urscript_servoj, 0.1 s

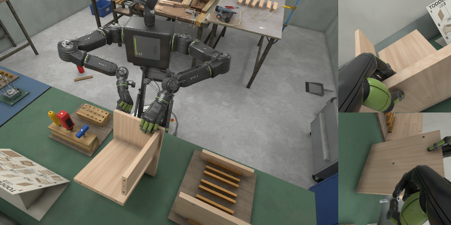R joints 97 29 -112 124 16 -70 43, 503 -42 982, 71 -31 -64, 48 87 11, 0, tips 18 36 106, 19 54 107, 7 43 67, -10 42 61, -21 41 55. L joints 107 43 -104 94 66 -40 57, 623 130 1077, 26 -23 -94, -93 21 -31, 11, tips 16 -32 123, 20 -58 125, 4 -58 124, -12 -58 121, -27 -58 109. Torso joints 416. Base. Camera 1086 289 1778, -63 -8 -77, -19 98 6
servoj([1.6893, 0.5086, -1.9493, 2.1625, 0.2872, -1.2237, 0.7571]) # right
rq_move(255) # right
set_thumb([0.018, 0.036, 0.106]) # right
set_index([0.019, 0.054, 0.107]) # right
set_middle([0.007, 0.043, 0.067]) # right
set_ring([-0.010, 0.042, 0.061]) # right
set_little([-0.021, 0.041, 0.055]) # right
servoj([1.8616, 0.7510, -1.8185, 1.6493, 1.1504, -0.6976, 0.9864]) # left
rq_move(226) # left
set_thumb([0.016, -0.032, 0.123]) # left
set_index([0.020, -0.058, 0.125]) # left
set_middle([0.004, -0.058, 0.124]) # left
set_ring([-0.012, -0.058, 0.121]) # left
set_little([-0.027, -0.058, 0.109]) # left
set_torso([0.416])
set_base([0.000, 0.000, 0.0000])

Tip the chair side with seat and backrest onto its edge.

servoj([1.6823, 0.3495, -1.9663, 2.0588, 0.1929, -1.2899, 0.7260]) # right
set_thumb([0.018, 0.037, 0.106]) # right
set_index([0.019, 0.053, 0.106]) # right
set_middle([0.006, 0.044, 0.067]) # right
set_ring([-0.010, 0.042, 0.060]) # right
set_little([-0.021, 0.041, 0.054]) # right
servoj([1.8585, 0.5816, -1.8038, 1.3290, 1.4916, -0.7814, 0.6826]) # left
rq_move(254) # left
set_thumb([0.022, -0.079, 0.094]) # left
set_index([0.019, -0.032, 0.111]) # left
set_middle([0.005, -0.045, 0.118]) # left
set_ring([-0.011, -0.053, 0.119]) # left
set_little([-0.026, -0.055, 0.108]) # left
set_torso([0.417])
set_base([0.000, 0.000, 0.0003])
